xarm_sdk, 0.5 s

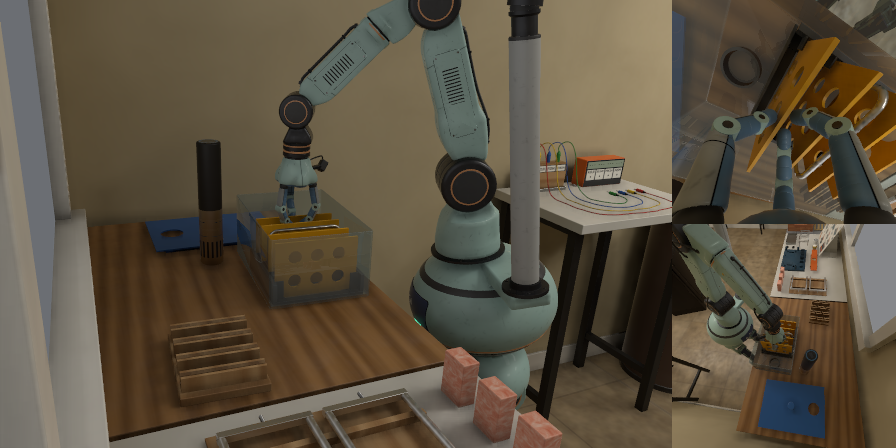R 339 -45 121, 0 -1 -100, -26 97 -1, 18, tips 0 -18 147, 14 8 146, -14 8 146. Base. Camera 384 1204 553, -10 -94 -33, -99 10 4
arm.set_servo_cartesian([339.0, -45.4, 121.2, -179.7, 0.0, -165.0])
arm.set_gripper_position(108)
arm.move_thumb(0.0, -17.7, 146.7)
arm.move_index(14.5, 8.2, 146.2)
arm.move_middle(-14.5, 8.4, 146.2)
base.move(0.0, 0.0, 0.0)

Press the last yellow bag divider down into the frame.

arm.set_servo_cartesian([337.7, -40.6, 121.3, -179.7, 0.0, -164.9])
arm.set_gripper_position(101)
arm.move_thumb(0.0, -15.9, 146.0)
arm.move_index(14.1, 8.4, 146.2)
arm.move_middle(-14.7, 8.4, 146.1)
base.move(0.0, -0.1, 0.0)
